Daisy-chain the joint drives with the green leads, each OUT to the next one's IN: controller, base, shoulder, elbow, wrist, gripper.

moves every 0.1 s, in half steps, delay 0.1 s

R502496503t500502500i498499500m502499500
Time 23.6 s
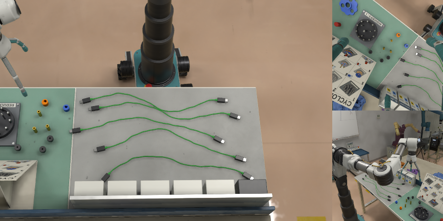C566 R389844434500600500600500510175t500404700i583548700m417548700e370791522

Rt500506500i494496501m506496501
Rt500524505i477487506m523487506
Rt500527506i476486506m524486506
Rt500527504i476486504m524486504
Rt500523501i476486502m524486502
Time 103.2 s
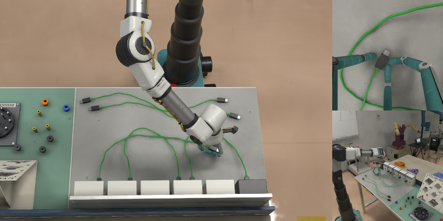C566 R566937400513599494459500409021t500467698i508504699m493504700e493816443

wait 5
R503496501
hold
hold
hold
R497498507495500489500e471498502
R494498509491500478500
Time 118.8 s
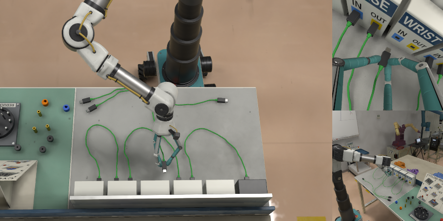C566 R514924381496582442400496502007t500478698i504502700m497502699e447820458

R496516453498508501500
R500512467
hold
hold
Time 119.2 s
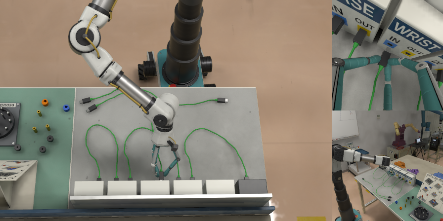C566 R513927374492581442400496507007t500478698i504502700m497502699e452823455

hold
hold
R502498499499498503500
R502498496
R503496493499498503500
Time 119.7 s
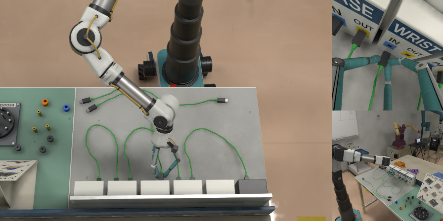C566 R513928373492581442400495507007t500478698i504502700m497502699e453823455

R503496493
R502496492
R502496487
R503496482499500503500
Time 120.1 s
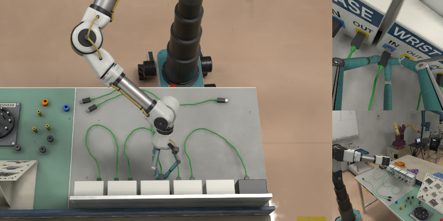C566 R513928371492581442400494506007t500478698i504502700m497502699e454823455

R503496479499500506500
R504496476498500508500
R502496477499500510500t500527490i462478475m536479477
R502496480498500513500t500531488i458476471m540476473
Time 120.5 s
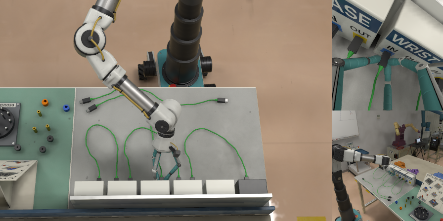C566 R513928368489581442401491506007t500478697i504502700m497502699e456823453

R502494485498500513500t500534486i454473467m544474469
R500496493499500503500t500536485i453472465m547473466
R498496501499502491500
R497496502t500535486
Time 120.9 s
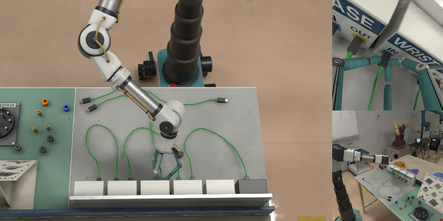C566 R513928368486580442401487505006t500480697i503503700m497503699e459823452

R497496502497502492500m546472467
hold
R500496500499500498500
hold
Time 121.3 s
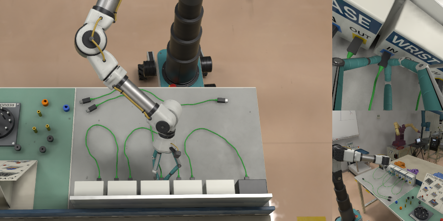C566 R513928368489581442401491506006t500479697i503502700m497502699e457823453

hold
hold
Rt500492500i504502500m496502501
Rt500488500
Rt500486500
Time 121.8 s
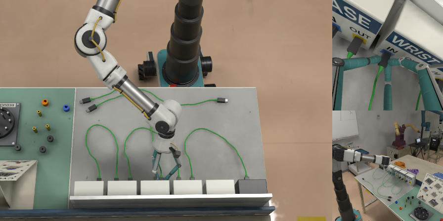C566 R513928368490581442401491506008t500478697i504502700m496502699e457823453

Rt500492501m498501500
Rt500501502i501500500
Rt500505502
Rt500505501
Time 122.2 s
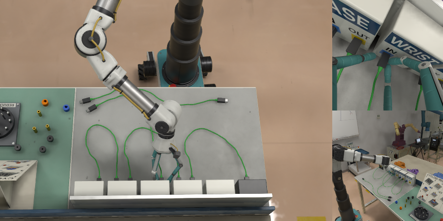C566 R513928368490581442401492506021t500466698i507504700m493504699e457823453

hold
hold
hold
R502476511499502498500
R499456524500506496500
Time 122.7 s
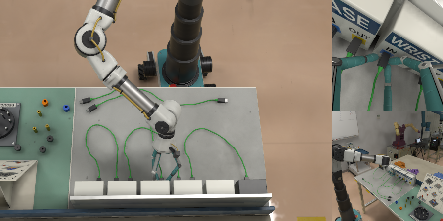C566 R513928368490581442401492506018t500471699i507504700m493504699e457823453

R485438552500516488500
R465436581502526485500e427466531
R440450604500534486500t500499500
R419468616500538493500
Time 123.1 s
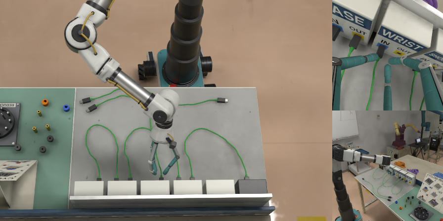C566 R511920374490581442401497513018t500471699i508504700m493505699e449819456

R406482622501540497500t500499501
R400486623500540500500t500499501
R398490625500542500500
R398490625500542500500
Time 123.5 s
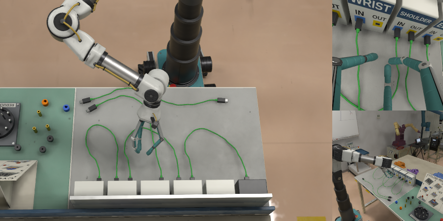C566 R493916396479582446407500537019t500469700i508504700m493505699e436817465

R397490623501542502500e434486565
R397492623501542502500e438486567
R397498623501542502500e440486570
R399508622501540502500e442490574
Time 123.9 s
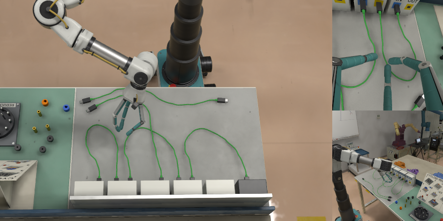C566 R477915414469582452417501555019t500469700i508504700m493504699e424816475

R400524619501540502500e448494572
R404540614500538500500e456498570
R412554604500534500500
R423560593500530500500
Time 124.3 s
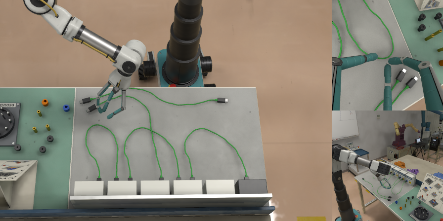C566 R459918434458582460431500572019t500469700i508504700m493504699e416815487

R441550572500522500500
R457538553503516501500
R475520532
hold
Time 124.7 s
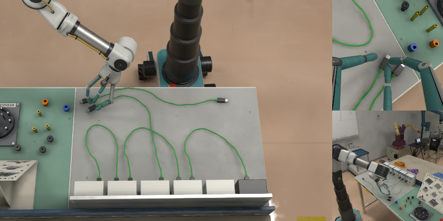C566 R447927448453582467443500582019t500469700i508504700m493504699e412816494

R499502506500502500500
hold
hold
hold
hold
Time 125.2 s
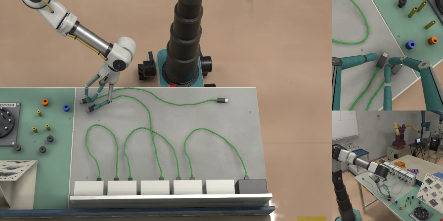C566 R446928449452582468444500583019t500469700i508504700m493504699e412816495

R502512503
R501526502
R499536503
R501538502
R499534503
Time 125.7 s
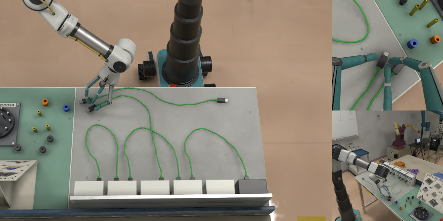C566 R446932449452582468444500583019t500469700i508504700m493504699e413818494

R502528503
R502518503
hold
hold
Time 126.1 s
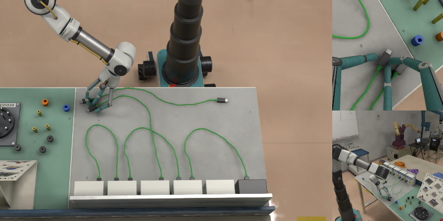C566 R446937449452582468444500583019t500469700i508504700m494504699e414821493

Rm496501502
Rm493501503
Rm491501504
Rt500506500i495497500m502498501
hold
Rt500506500i495497500m503498500
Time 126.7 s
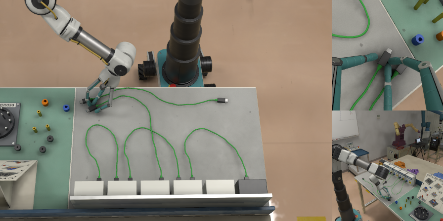C566 R446937449452582468444500583016t500471700i507504700m495504699e414821493

Rt500501500i497499499m500499500
Rt500516495i479489490m517489491
Rt500530489i462479477m534480479
R502486499t500535486i457476471m541477473
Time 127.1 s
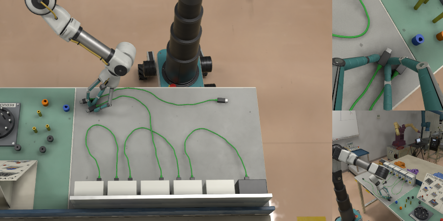C566 R446938449452582468444500583010t500476699i505502700m497502699e414821493

R502464499t500527490i464480478m534481480
R499438484500494500500
R496418455500482500500
R494408422500468500500
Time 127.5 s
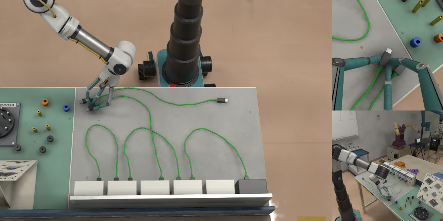C566 R446933448453582467443500582007t500478698i504502700m498502699e413819494

R490410393498456501500
R489422373498448501500e477446528
R485442359498442501500e484454519
R484464350498438501500
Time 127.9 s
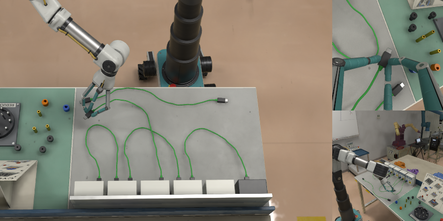C566 R445921435459582460430500571007t500478698i504502700m498502699e409810498

R484486345499436503500
R484508345499436503500t500530489i460477474m537477476
R485526347499438506500t500533487i456475470m541475472
R487536355497444507500t500537484i452472465m545473467
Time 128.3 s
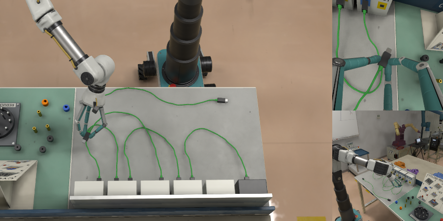C566 R443916409475582449410499543007t500478698i504502700m498502699e409806497

R489540368497454507500e541522430
R492538389497466507500e544520430
R497530412498478504500
R500522436
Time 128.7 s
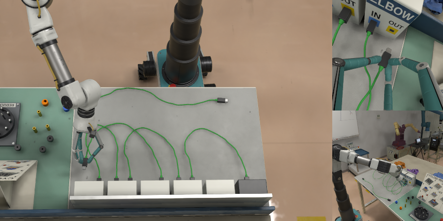C566 R442924383490582443401496512006t500480697i504503700m498503698e415809487

R503516451t500529489i459476473m538476475
R502510466498498501500t500525492i464479478m533479480
R503506482
hold
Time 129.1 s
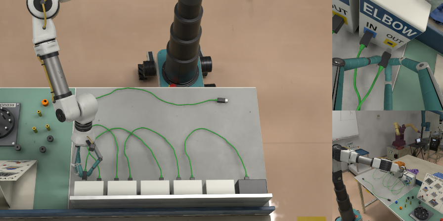C566 R442927373492581442400495507007t500479697i504503700m498503699e420812480

hold
hold
hold
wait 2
R505496504
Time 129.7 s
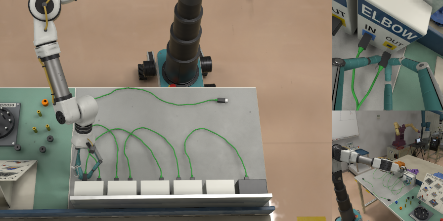C566 R442928372492581442400495507007t500479698i504503700m498503699e421812479

hold
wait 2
R504498502500494500500
R502496499502490499500
R500496496500490500500
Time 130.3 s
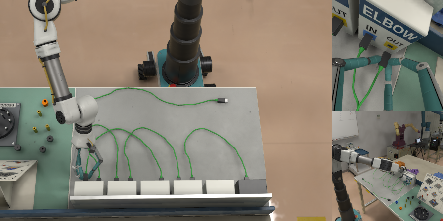C566 R442928372493581442400495505007t500479698i504503700m498503699e421812479

R500496493500494500500
R504498491
R504496488
R504496483499500503500
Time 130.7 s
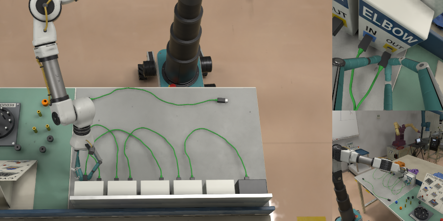C566 R442928370495581442400495502007t500479698i504503700m498503699e421812478

R506494480500500507500
R507494477499500510500
R508494479499500510500t500528490i462478476m535478478
R507496481499500510500t500531488i458475472m540476474
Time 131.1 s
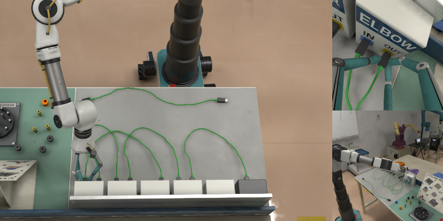C566 R442928367492581442400492502007t500479698i504503700m498503699e424813476

R506496487499500510500t500535485i454473467m544474469
R504498495498500501500t500537485i453472465m546472467
R502496503499500491500t500536485
R500496504
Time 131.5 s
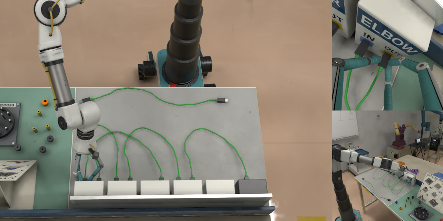C566 R442928366490581442401488501006t500480697i504503700m497503699e425813474

hold
Rm545472467
hold
hold
Rt500489500i504501500m495501501
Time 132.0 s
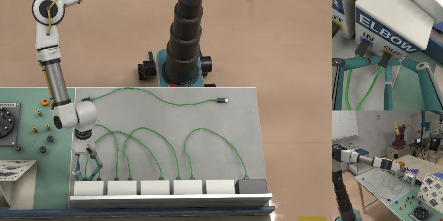C566 R442928367493581442400492501006t500480697i504503700m498503698e424813475

Rt500485500
Rt500485500
Rt500492501m497501501
Rt500503501m496500501
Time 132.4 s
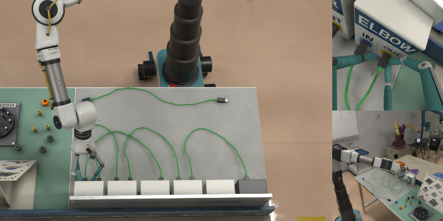C566 R442928366493581442400492501021t500465697i507505700m494504699e424813475

Rt500507501i502499500m495500501
Rt500507500
Ri503498500m498499500
Ri503497500m501498499
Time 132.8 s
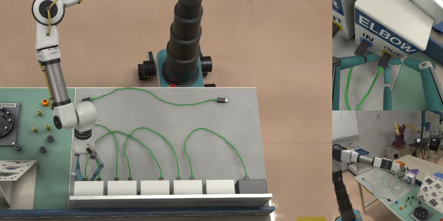C566 R442928366493581442400492501020t500472698i508505700m490505700e424813475

Ri502497499m503498498
Ri501497499m506498498
Rm507498498
Ri499497500m507498499
Ri498497501m504498500
R505484508499502498500i497498501m500498501
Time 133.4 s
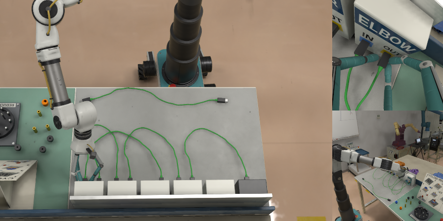C566 R442928366493581442400492501017t500472698i509504699m495504699e424813475

R505466516i497498501m497499502
R504448540500512493500i497498500m494499501
R503436573502526487500
R503442611500542486500i502502499m499500498
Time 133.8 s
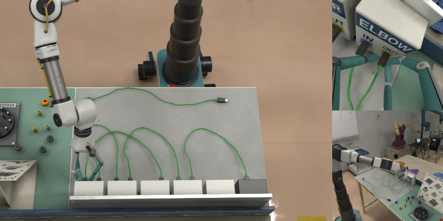C566 R442924368493581442400494503016t500472698i506502701m493504701e421811478

R506458638501554490500t500499501m502501499e450472571
R507472651500562496500t500498501e463482558
R507480656499566498500t500498501
R507484658498570501500
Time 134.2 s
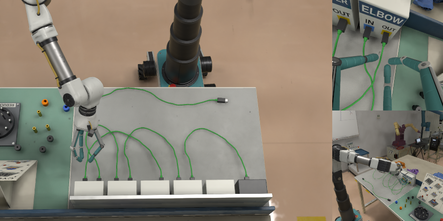C566 R442917385485582445403500525018t500471698i507504700m492504699e413806489

R505486659498570501500t500499501
R507490658498570501500
R506496657500570500500
R506512657501568502500e500512500
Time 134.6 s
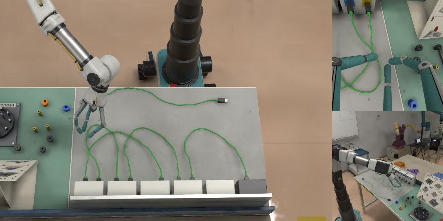C566 R441915415464582455423501564019t500469699i508504700m492504700e410806495

R505528652503566501500
R504546643503560501500
R504560627502552499500
R502560605500542500500
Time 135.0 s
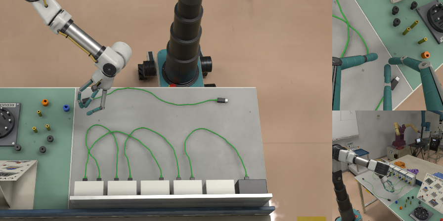C566 R441917438451582470448501585019t500469700i508504700m492504700e411810495

R501550577500532500500
R503532550501520502500
R503516527
hold
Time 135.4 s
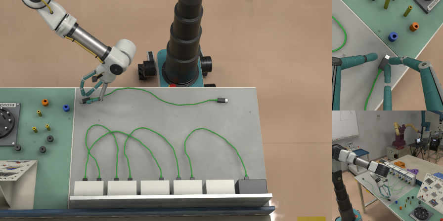C566 R441927455446582482469501595019t500469700i508504700m492504700e412815493

hold
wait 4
R500498500
hold
hold
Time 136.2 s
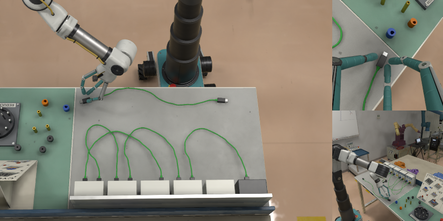C566 R441928458445582484471500596019t500469700i508504700m492504700e413816493

hold
R501510502
R499524503499498498500
R499536503
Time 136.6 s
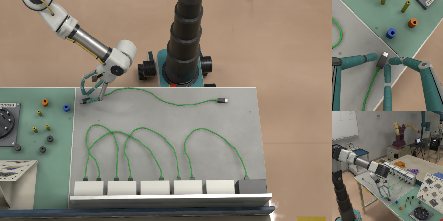C566 R440929457445582484471500596019t500469700i508504700m492504700e413816493

R498540504500498500500
R499536503500498500500
R501528502
R501516502
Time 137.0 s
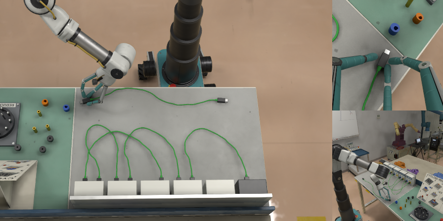C566 R440935457445582483470500595019t500469700i508504700m493504700e414819492

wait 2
R503500501m496501501
Rm494502502
Rm492503503
Rt500505500i495497500m502498501
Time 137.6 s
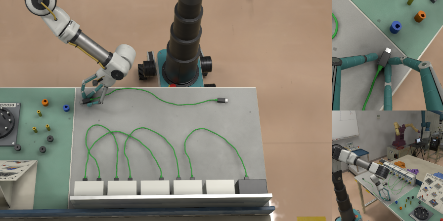C566 R440937457445582483470500595018t500469700i508504700m495504699e415820491

R501500502
Rt500505500m503497501
Rt500505500m502498500
Rt500501499i495499498
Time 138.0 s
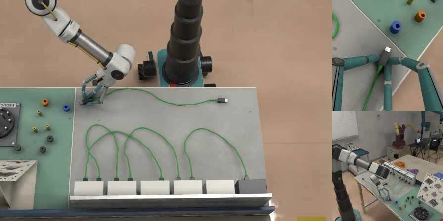C566 R440937457445582483470500595012t500474700i506502701m497502700e415820491

Rt500516495i477488489m518489490
R501486502t500530489i461479476m535479478
R503464501t500534486i456476471m540476472
R515440486500492500500t500527490i463480478m533481479e487468506
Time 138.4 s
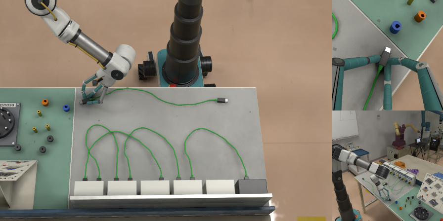C566 R440937457445582483470500595007t500477698i505501700m498502699e415820492

R533422463500480500500t500526491i464480478
R555414437500468500500
R574414414498458501500
R584422400499452503500
